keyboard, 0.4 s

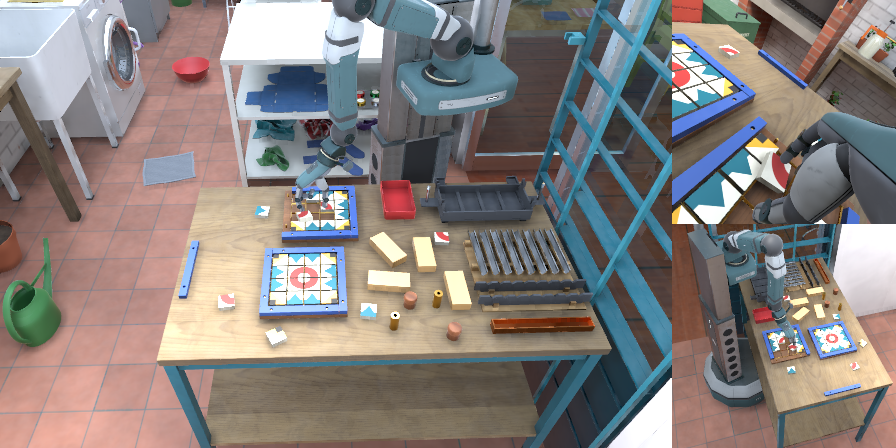R -69 995 1102, 9 98 -19, -98 6 -18, 34, tips 15 13 125, 15 80 125, 6 43 74. Base. Camera 1067, 0 70 72, 100 0 0

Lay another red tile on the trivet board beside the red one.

> a23 f5 s4 i2 q6 j7 z3
